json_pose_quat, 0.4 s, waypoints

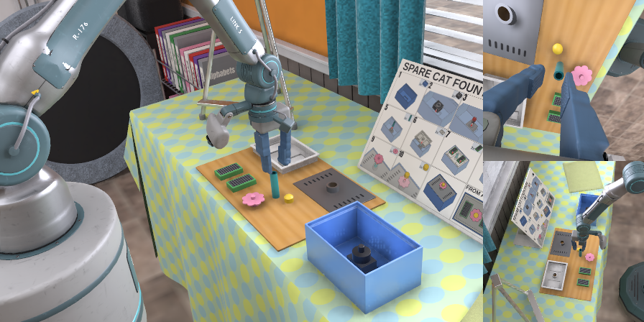R 570 108 97, -1 1 -100, -100 3 1, 32. Camera 42 -838 726, 38 79 -49, 86 -49 -13
{"arm": {"position": [0.570, 0.108, 0.097], "rotation": [0.000, -0.696, 0.718, 0.005], "gripper": 0.032}}

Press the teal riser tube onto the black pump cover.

{"arm": {"position": [0.569, 0.107, 0.055]}}
